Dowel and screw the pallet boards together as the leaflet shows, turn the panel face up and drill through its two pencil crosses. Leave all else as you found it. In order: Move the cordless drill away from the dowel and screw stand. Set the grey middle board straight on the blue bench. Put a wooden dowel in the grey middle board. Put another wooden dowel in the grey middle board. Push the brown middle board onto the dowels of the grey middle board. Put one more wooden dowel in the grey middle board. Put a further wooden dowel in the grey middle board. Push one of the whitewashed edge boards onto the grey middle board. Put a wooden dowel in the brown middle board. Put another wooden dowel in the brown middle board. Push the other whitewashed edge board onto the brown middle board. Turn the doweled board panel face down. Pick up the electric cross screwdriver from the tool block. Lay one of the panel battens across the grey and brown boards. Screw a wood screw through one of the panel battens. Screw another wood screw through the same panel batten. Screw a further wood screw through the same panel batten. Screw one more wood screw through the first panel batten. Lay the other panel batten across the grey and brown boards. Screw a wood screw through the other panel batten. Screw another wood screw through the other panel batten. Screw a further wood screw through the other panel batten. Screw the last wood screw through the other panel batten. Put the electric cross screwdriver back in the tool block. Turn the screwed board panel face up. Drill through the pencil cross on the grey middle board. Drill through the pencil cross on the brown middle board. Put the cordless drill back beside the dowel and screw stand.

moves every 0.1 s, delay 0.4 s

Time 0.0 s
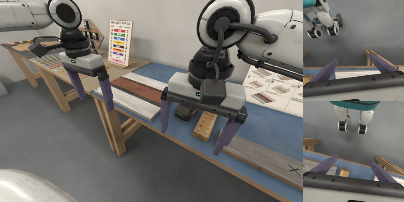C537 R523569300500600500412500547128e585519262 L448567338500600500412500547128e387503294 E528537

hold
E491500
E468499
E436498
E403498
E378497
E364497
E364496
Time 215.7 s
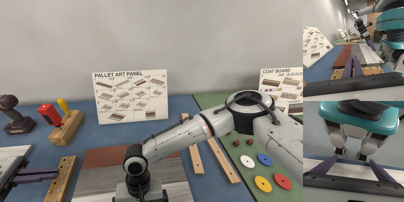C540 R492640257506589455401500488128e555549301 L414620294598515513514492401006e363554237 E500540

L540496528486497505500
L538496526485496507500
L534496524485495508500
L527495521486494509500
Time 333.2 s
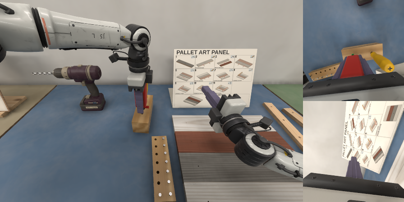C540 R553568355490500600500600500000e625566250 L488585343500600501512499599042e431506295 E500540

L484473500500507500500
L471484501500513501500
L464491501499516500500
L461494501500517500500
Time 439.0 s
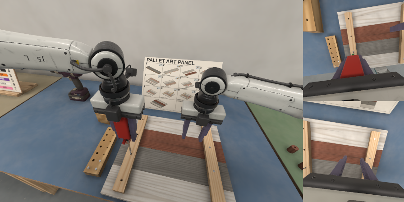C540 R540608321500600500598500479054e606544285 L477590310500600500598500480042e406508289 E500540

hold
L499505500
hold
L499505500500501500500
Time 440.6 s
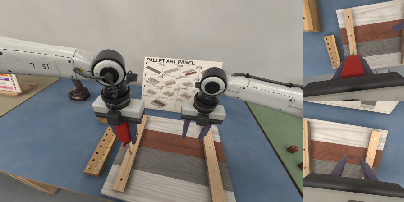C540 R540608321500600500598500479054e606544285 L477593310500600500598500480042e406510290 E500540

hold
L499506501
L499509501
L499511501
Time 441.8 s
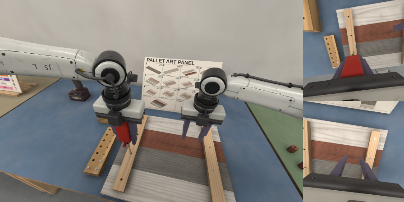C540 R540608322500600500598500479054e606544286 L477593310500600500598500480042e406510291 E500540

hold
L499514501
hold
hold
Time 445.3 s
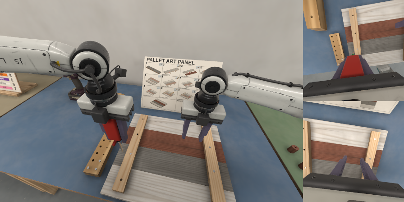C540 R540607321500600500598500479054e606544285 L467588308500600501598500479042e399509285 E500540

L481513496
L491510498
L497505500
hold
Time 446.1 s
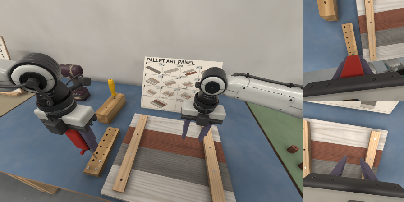C540 R540608321500600500598500479054e606544285 L445592303501600500597499478042e378516269 E500540

L505502498500499501500
L509505497
L507506498499499501500
L503505499
L500504500
L500505500
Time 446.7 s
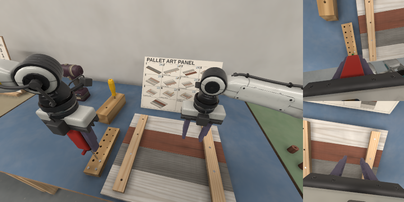C540 R540608321500600500598500479054e606544285 L447593303500600501598500479042e379515270 E500540

hold
hold
hold
L499503499500500500500
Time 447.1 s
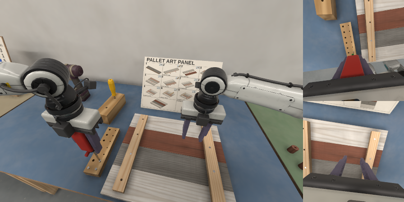C540 R540608321500600500598500479054e606544285 L448595303499600500598501479042e381515273 E500540

hold
hold
hold
hold
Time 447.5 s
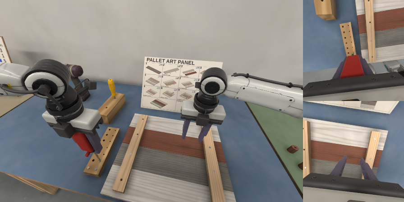C540 R540608321500600500598500479054e606544285 L448595303500600500598501479042e381516273 E500540

hold
hold
L499496499
L500489500
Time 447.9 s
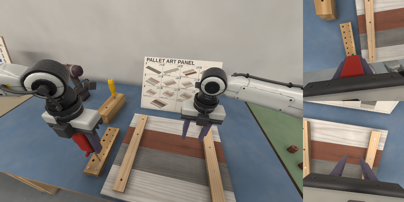C540 R540608321500600500598500479054e606544285 L448595303500600500598501479042e381516272 E500540

L502479502
L505473504
L514474513
L523479523e524484518
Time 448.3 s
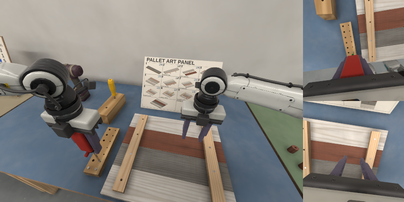C540 R540608321500600500598500479054e606544285 L448594302499600500598501479042e381516272 E500540

L529485529e531486523
L532490532e534491524
Re501495500 L532495532
L531499531
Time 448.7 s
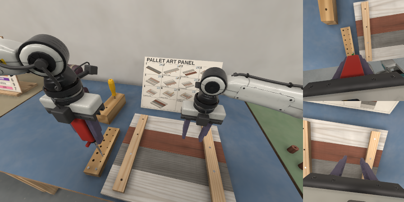C540 R540608321500600500598500479054e606544285 L451585305500600500598500479042e384512274 E500540

L528503527501500499500
L525505525
L523507523
L520506521
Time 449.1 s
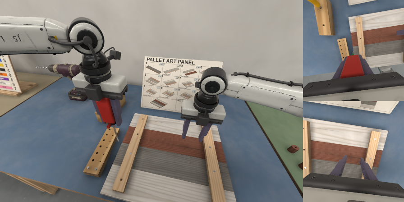C540 R540607321500600500598500479054e606543285 L464580319499600499598501479042e399507284 E500540

L512504512
hold
L500499500
hold
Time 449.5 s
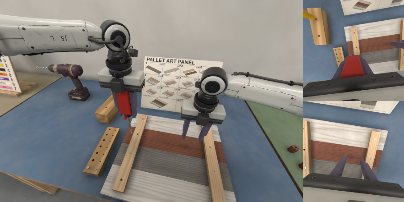C540 R540607321500600500598500479054e606542285 L476582330500600499598500479042e412509292 E500540

hold
hold
L505505499
L510511499500499500500
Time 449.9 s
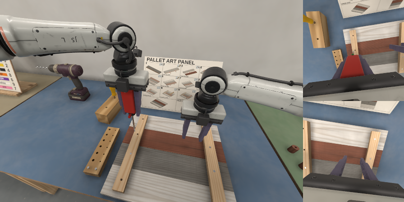C540 R540607321500600500598500479054e606542285 L479583333500600500598500479042e416510294 E500540

L507513499
L502511500
L500511499
L500510499
L500507500
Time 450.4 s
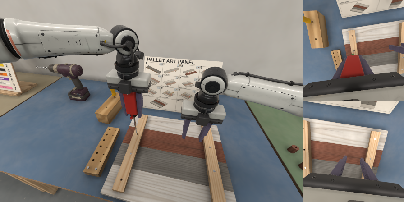C540 R540607321500600500598500479054e606542285 L482586333500600500598500480042e418511295 E500540

L500504500
L500503500
L500504500
L500505500
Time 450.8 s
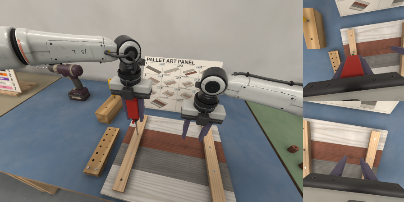C540 R540607321500600500598500479054e606542285 L482591333500600500598500480042e418513295 E500540

hold
hold
hold
hold
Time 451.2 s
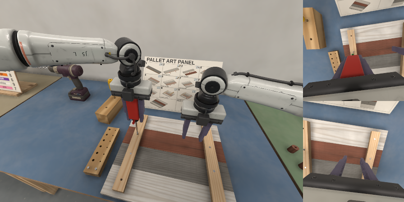C540 R540607321500600500598500479054e606542285 L482592333500600500598500480042e418514296 E500540

L500505500
hold
hold
hold
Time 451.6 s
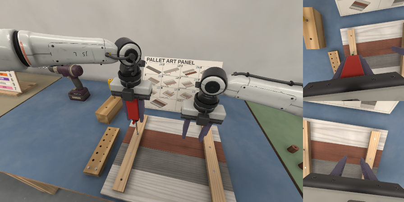C540 R540607321500600500598500479054e606542285 L482592333500600500598500481042e418514296 E500540

hold
hold
hold
hold
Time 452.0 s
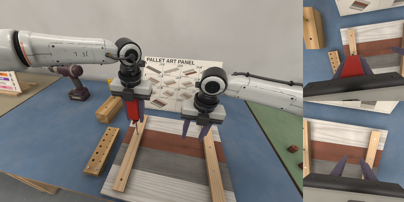C540 R540607321500600500598500479054e606542285 L482592333500600500598500481042e418514296 E500540

hold
hold
hold
hold
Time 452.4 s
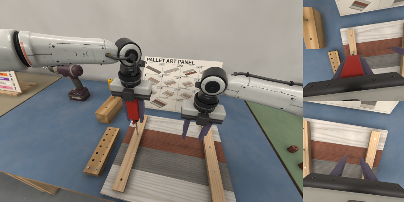C540 R540607321500600500598500479054e606542285 L482592333500600500598500481042e418514296 E500540

L500506500
L500509500
L500512500
L500514500
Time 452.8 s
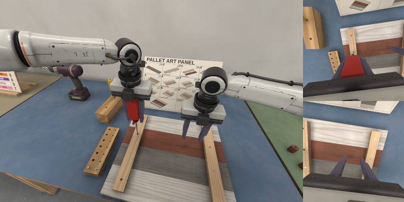C540 R540607321500600500598500479054e606542285 L482592333500600500598500481042e418514296 E500540

L500515501
L499516501
hold
L499517500
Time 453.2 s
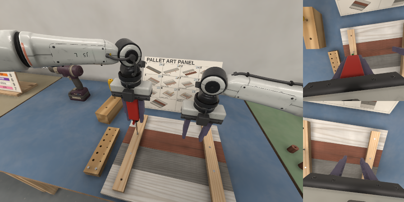C540 R540607322500600500598500479054e606542286 L482593333500600500598500481042e418514296 E500540

hold
hold
hold
hold
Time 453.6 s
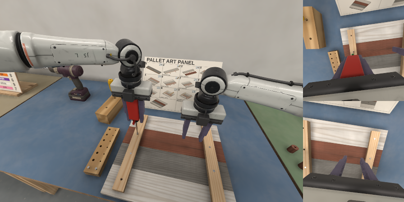C540 R540607322500600500598500479054e606543286 L482593333500600500598500481042e418515297 E500540

hold
hold
hold
hold
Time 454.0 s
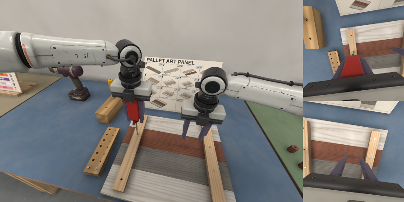C540 R540607322500600500598500479054e606542286 L482593333500600500598500481042e418515297 E500540

hold
hold
hold
hold
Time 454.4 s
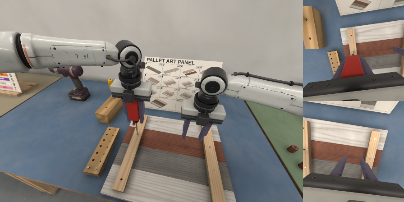C540 R540607322500600500598500479054e606542286 L482594333500600500598500481042e418515297 E500540

hold
hold
hold
hold
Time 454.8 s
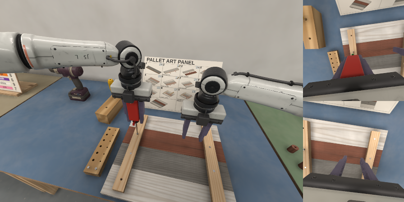C540 R540607322500600500598500479054e606542286 L482594333500600500598500481042e418515297 E500540

L500512501
L500514501
L500515500
L500516500
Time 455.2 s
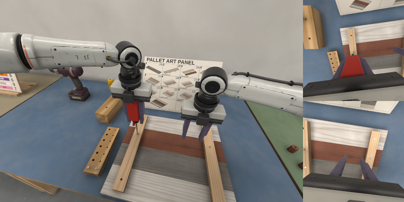C540 R540607321500600500598500479054e606542286 L482594333500600500598500481042e418515297 E500540

L499517501
L499517501
hold
hold
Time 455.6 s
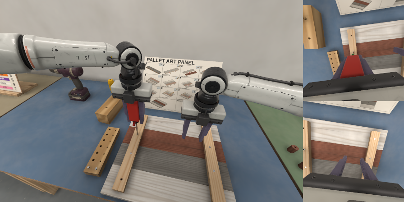C540 R540607322500600500598500479054e606542286 L482595333499600500598501482042e418515297 E500540

hold
L500517500
hold
hold
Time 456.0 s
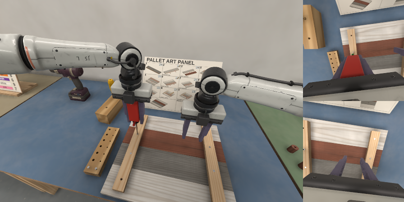C540 R540607322500600500598500479054e606542286 L482595333500600500598500482042e418516297 E500540

hold
hold
hold
hold
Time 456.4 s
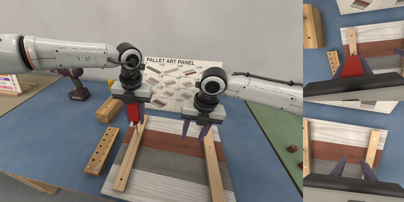C540 R540607322500600500598500479054e606542286 L482595333499600500599501483042e418516297 E500540

L499517501
hold
hold
L500518500
hold
L500517500
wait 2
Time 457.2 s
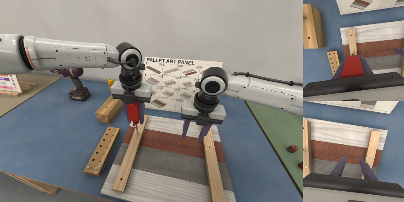C540 R540607322500600500598500479054e606542286 L482595334500600500599500483042e418516297 E500540

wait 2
L499511501
L499503500
L496492496
L490481490
L478480479500501500500
L469484469
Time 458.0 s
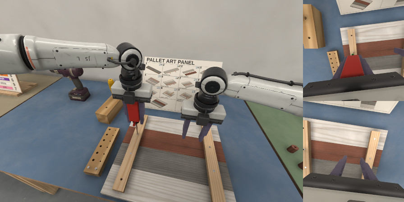C540 R540607322500600500598500479054e606542286 L482595333499600500599501483042e418515297 E500540

L463490464499501500500
L463493463
L464495464499501500500e462498473
L465498465499501500500e464500471
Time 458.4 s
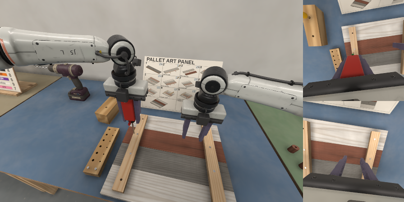C540 R540607321500600500598500479054e606542285 L479590330500600501598500480042e411512293 E500540

L468502469499501500500e469504473
L472506473
L475510476
L478511478
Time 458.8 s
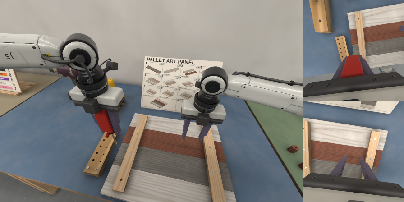C540 R540607321500600500598500479054e606542285 L461586312501600501598499478042e392510281 E500540

L486510486
L493508493
L498505498
L500501499
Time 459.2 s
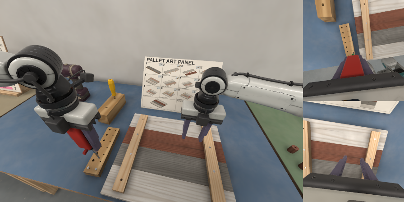C540 R540608321500600500598500479054e606542285 L448589300501600501597499477042e379514270 E500540

hold
L500499500
hold
hold
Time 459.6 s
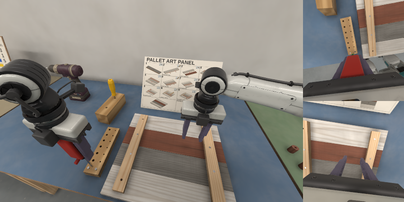C540 R540608321500600500598500479054e606542285 L444593296501600500597499477042e375517266 E500540

L505501499500499501500
L509503498500498501500
L507504498
L502504499
L500504500
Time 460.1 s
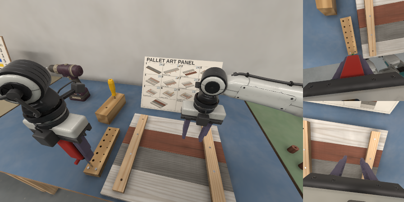C540 R540608321500600500598500479054e606542285 L444593296501600500597499477042e375517266 E500540

L500505500
hold
hold
hold
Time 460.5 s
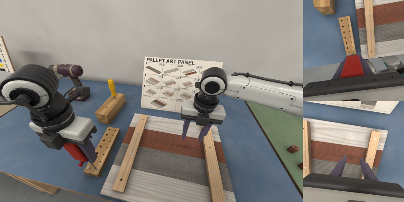C540 R540608321500600500598500479054e606542285 L447595295500600500598500479042e377517269 E500540

hold
hold
hold
hold
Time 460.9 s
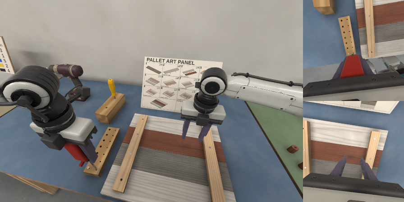C540 R540608321500600500598500479054e606543285 L447595295500600500598500479042e377517269 E500540

L499496500
L500488500
L502478503
L505472507e506485501
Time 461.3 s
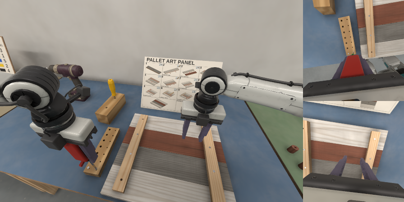C540 R540608321500600500598500479054e606543285 L447595295500600500598500479042e377517269 E500540

L512474519e515483511
L520479532e524485521
L524486540e530489527
L526491543e533493528
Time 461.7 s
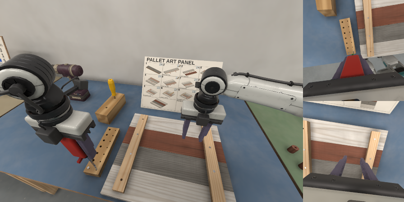C540 R540608321500600500598500479054e606542285 L447589296500600500598500479042e378515268 E500540

L527495544e534497527
L528498544e535500525
L528499545e537502524
L527500545e539503522
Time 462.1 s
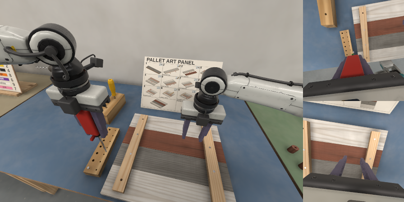C540 R540608321500600500598500479054e606543285 L456581311500600499598500479042e387509276 E500540

L526500543
L525501541
L523503538
L521505534
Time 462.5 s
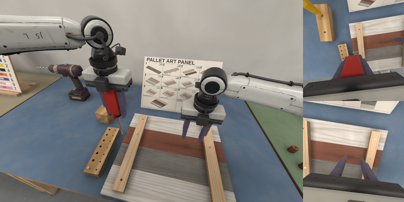C540 R540608321500600500598500479054e606542285 L468580330500600499598500479042e404509288 E500540

L519506531
L516506528
L509504518
hold
